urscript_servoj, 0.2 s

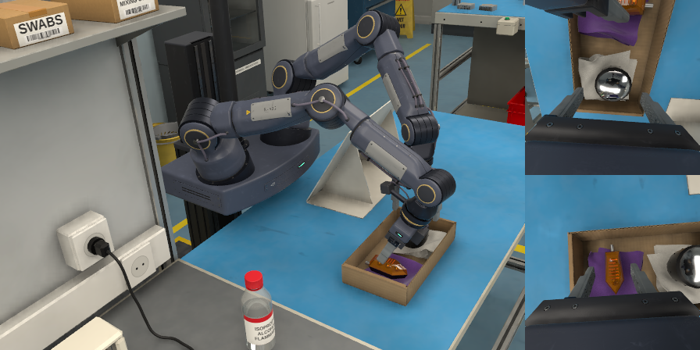R joints -23 87 -57 43 -142 -93 -8, 558 -120 77, -45 -2 -89, -4 100 0, 60. L joints -14 62 7 74 -32 55 -50, 554 32 107, 0 0 -100, -100 -3 0, 98. Torso joints 586. Base. Camera 1049 -1115 880, -58 67 -47, 78 62 -8
servoj([-0.4074, 1.5163, -1.0020, 0.7586, -2.4814, -1.6244, -0.1480]) # right
rq_move(115) # right
servoj([-0.2362, 1.0773, 0.1244, 1.2978, -0.5527, 0.9522, -0.8734]) # left
rq_move(28) # left
set_torso([0.586])
set_base([0.000, 0.000, 0.0000])

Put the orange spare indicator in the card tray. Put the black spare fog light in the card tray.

servoj([-0.4361, 1.4619, -1.0201, 0.8094, -2.4934, -1.6281, -0.1714]) # right
rq_move(89) # right
servoj([-0.2175, 1.0117, 0.1356, 1.3114, -0.5405, 0.9986, -0.9078]) # left
rq_move(18) # left
